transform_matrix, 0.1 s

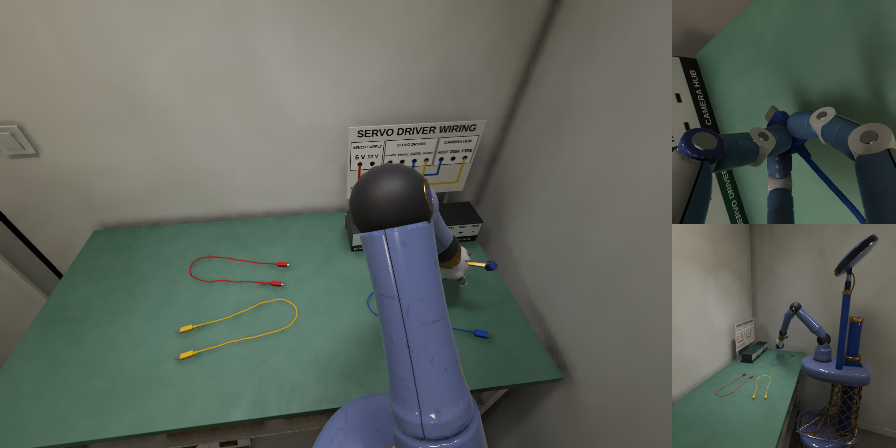R 508 -259 89, 32 -52 -79, -40 68 -61, 4, tips 0 -3 140, 13 4 145, -13 4 145. Base. Camera 22 141 752, 73 -9 -68, -12 -99 0
matrix: -0.860 -0.399 0.320 0.508 -0.511 0.684 -0.521 -0.259 -0.011 -0.611 -0.791 0.089; gripper: 0.004; thumb: 0.000 -0.003 0.140; index: 0.013 0.004 0.145; middle: -0.013 0.004 0.145
base: 0.000 0.000 0.000

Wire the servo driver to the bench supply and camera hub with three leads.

matrix: -0.709 -0.528 0.467 0.532 -0.705 0.549 -0.449 -0.246 -0.019 -0.647 -0.762 0.086; gripper: 0.017; thumb: 0.000 0.003 0.137; index: -0.021 -0.007 0.118; middle: 0.022 -0.006 0.118
